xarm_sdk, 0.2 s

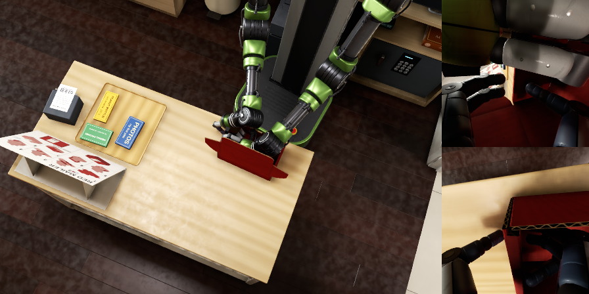R 539 -67 783, 11 -1 -99, -12 99 -2, 30, tips 0 -24 129, 12 23 131, -12 23 131. L 601 -58 843, 23 -91 -35, -1 36 -93, 30, tips 0 24 130, 12 -23 130, -12 -22 130. Base. Camera 1128 228 2548, -28 -16 -95, -52 85 1
right.set_servo_cartesian([538.6, -66.8, 783.1, -178.7, 6.1, -173.1])
right.set_gripper_position(202)
right.move_thumb(0.0, -24.3, 129.2)
right.move_index(11.5, 22.7, 130.8)
right.move_middle(-11.5, 22.9, 130.6)
left.set_servo_cartesian([601.4, -58.1, 842.6, -110.7, 4.1, -167.2])
left.set_gripper_position(199)
left.move_thumb(0.0, 24.0, 129.7)
left.move_index(11.5, -22.8, 130.4)
left.move_middle(-11.5, -22.4, 130.3)
base.move(0.0, 0.0, 0.0)

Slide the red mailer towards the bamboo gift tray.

right.set_servo_cartesian([537.7, -61.8, 783.2, -179.2, 6.3, -174.2])
right.set_gripper_position(135)
right.move_thumb(0.0, -19.3, 129.2)
right.move_index(11.5, 17.7, 130.8)
right.move_middle(-11.5, 18.0, 130.6)
left.set_servo_cartesian([590.8, 7.3, 862.5, -112.4, 4.2, -169.1])
left.set_gripper_position(234)
left.move_thumb(0.0, 27.0, 128.7)
left.move_index(11.5, -25.5, 130.3)
left.move_middle(-11.5, -25.4, 130.3)
base.move(0.1, -0.2, 0.0)
